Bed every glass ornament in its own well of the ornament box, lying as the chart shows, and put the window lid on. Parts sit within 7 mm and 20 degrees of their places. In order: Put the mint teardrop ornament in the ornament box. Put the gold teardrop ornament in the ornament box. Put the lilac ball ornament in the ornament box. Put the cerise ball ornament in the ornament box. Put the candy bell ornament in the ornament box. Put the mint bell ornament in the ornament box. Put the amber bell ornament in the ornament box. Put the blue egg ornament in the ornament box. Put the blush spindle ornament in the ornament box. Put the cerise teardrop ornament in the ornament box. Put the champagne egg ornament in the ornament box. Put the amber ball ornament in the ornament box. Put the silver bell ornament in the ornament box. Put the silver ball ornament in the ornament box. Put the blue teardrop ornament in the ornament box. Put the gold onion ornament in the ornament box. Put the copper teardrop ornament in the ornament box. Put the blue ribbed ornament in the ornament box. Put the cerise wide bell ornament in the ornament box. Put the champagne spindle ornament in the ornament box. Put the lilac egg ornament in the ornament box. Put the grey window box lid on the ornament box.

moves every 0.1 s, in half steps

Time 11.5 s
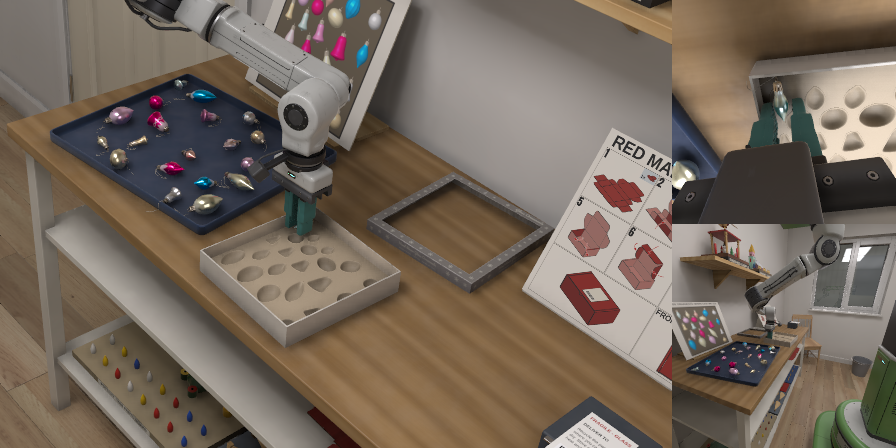C536 R505761613500600500571500429018e441678660

R500488500
R500478500e505484509
R500464500
R498458499
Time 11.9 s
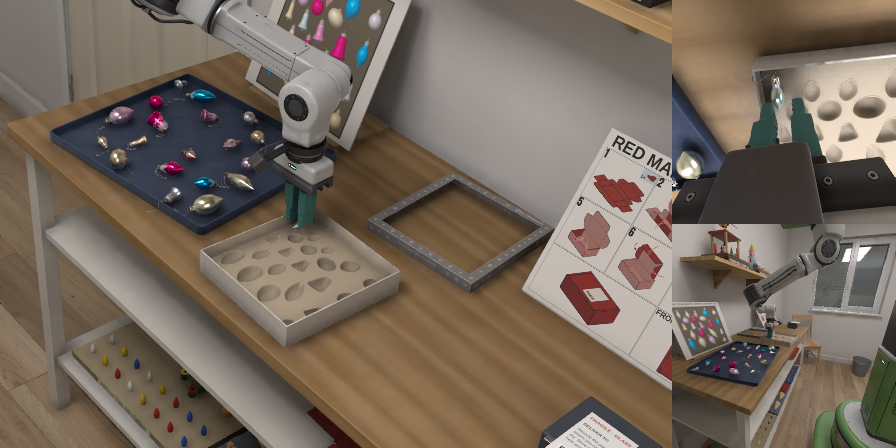C536 R505756613500600500571500429018e442675661

R498464501
R500478500
R500490500
R500496500
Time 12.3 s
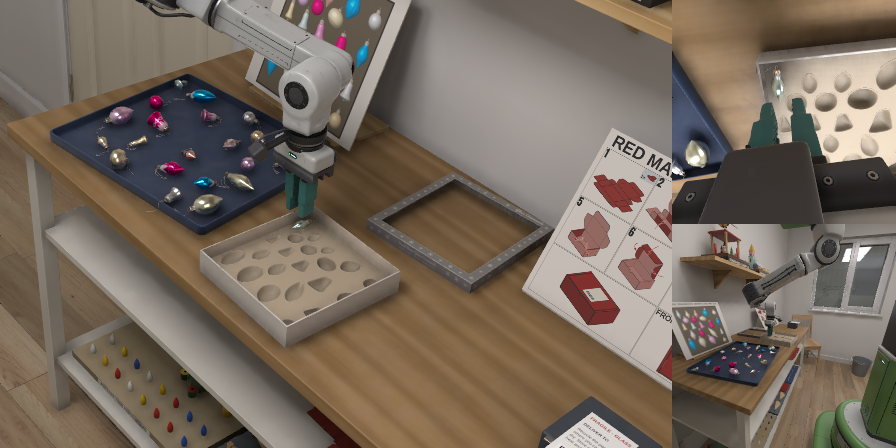C536 R505752613500600500571500429018e441673663

hold
hold
Re496508495
Re484528488
Re476544480
